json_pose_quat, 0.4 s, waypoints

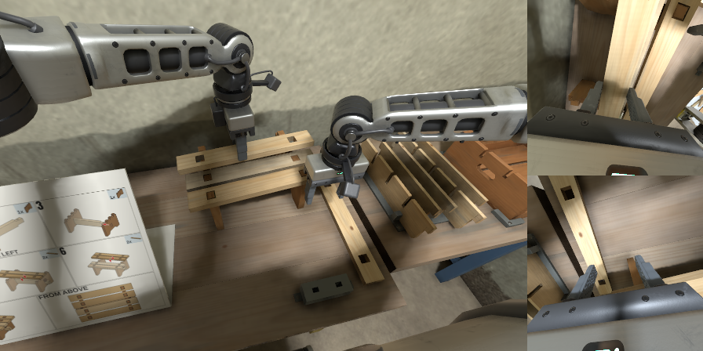R 381 -218 102, -1 0 -100, 0 100 0, 68. L 498 -42 181, 0 0 -100, -100 -9 0, 43. Base. Head -12 50. Camera 115 -16 533, 63 -13 -77, -21 -98 0
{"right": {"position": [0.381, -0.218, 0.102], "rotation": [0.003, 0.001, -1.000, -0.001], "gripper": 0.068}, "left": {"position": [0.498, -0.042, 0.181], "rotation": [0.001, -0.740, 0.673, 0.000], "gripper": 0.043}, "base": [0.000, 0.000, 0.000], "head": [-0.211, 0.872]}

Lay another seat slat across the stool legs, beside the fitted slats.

{"right": {"position": [0.380, -0.271, 0.062], "rotation": [0.003, 0.000, -1.000, -0.001]}, "left": {"position": [0.529, -0.044, 0.160], "rotation": [0.002, -0.737, 0.676, -0.002], "gripper": 0.033}}
